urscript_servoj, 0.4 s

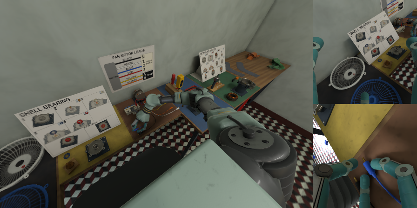R joints 57 41 -86 81 127 -60 118, 472 -118 19, -10 66 -75, 11 -74 -67, 26, tips 0 -22 147, 18 10 146, -18 10 146. L joints -31 45 79 110 -89 101 -153, 283 510 375, 80 -54 -25, -50 -84 21, 142, tips 0 82 147, 71 -41 147, -71 -41 147. Torso joints 444. Base. Head -33 48. Camera 90 -42 676, 57 -37 -74, -54 -84 0
servoj([0.9908, 0.7076, -1.4948, 1.4158, 2.2192, -1.0492, 2.0661]) # right
rq_move(208) # right
set_thumb([0.000, -0.022, 0.147]) # right
set_index([0.018, 0.010, 0.146]) # right
set_middle([-0.018, 0.010, 0.146]) # right
servoj([-0.5484, 0.7921, 1.3727, 1.9170, -1.5597, 1.7550, -2.6626]) # left
rq_move(0) # left
set_thumb([0.000, 0.082, 0.147]) # left
set_index([0.071, -0.041, 0.147]) # left
set_middle([-0.071, -0.041, 0.147]) # left
set_torso([0.444])
set_base([0.000, 0.000, 0.0000])
set_head([-0.5722, 0.8291])

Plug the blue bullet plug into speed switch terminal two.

servoj([0.9594, 0.7691, -1.5274, 1.5446, 2.0158, -0.7916, 2.2676]) # right
rq_move(205) # right
set_thumb([0.000, -0.023, 0.147]) # right
set_index([0.019, 0.012, 0.147]) # right
set_middle([-0.019, 0.012, 0.147]) # right
servoj([-0.5475, 0.7932, 1.3710, 1.9167, -1.5603, 1.7538, -2.6615]) # left
set_base([0.000, 0.000, 0.0001])
set_head([-0.5703, 0.8287])
